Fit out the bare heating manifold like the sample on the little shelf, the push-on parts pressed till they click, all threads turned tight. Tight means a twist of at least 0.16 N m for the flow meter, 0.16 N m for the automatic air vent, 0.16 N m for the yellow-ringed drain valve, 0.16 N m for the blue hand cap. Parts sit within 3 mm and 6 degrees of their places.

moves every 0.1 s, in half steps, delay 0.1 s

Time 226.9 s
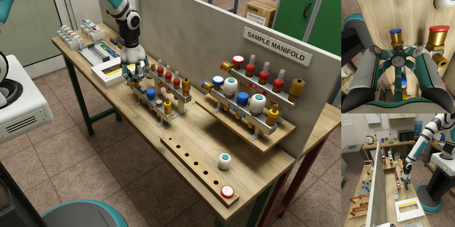C542 R460659484500600500591500459033t500476645i523493645m515520646r485520646l477493645e417517436

R498530495t500526483i464512473m477469473r522469473l535511474
R500530496t500527482i463512471m477468471r523468471l536512472
hold
Rm477469472
hold
R500518496
R500510496
R500502496
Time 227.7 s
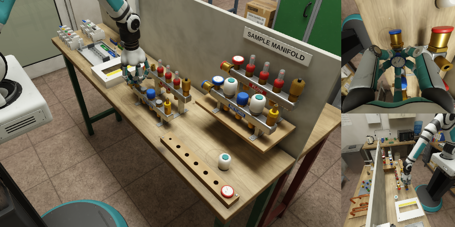C542 R460661484500600501591500459032t500476645i522493645m515520645r485519645l477493645e418519437

R500496496
R500492496
Rt500525485i466511475m478471475r522471475l534510475
Rt500526484i465512474m478470474r523470473l535511474
Rt500527483i463512472m477469472r524468471l537511472
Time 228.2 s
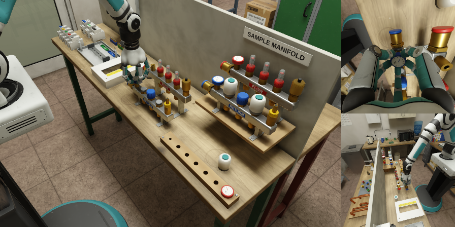C542 R460661484500600500591500459033t500476645i522492645m515520645r485520645l477493645e418518437

hold
Rt500521488i470510481m481475481r519475481l529509481
Rt500508497i489504495m493491495r507491495l511503495
R499494497500502500500t500499500i499500500m500500501r500500501l500501500
R499494497i500500499m500500499r500500499l499500500
R499496497500502500500t500500499i500500499m500500499r500500499
R499496497500502500500t500500499i500500499m500500499r500500499l500500499
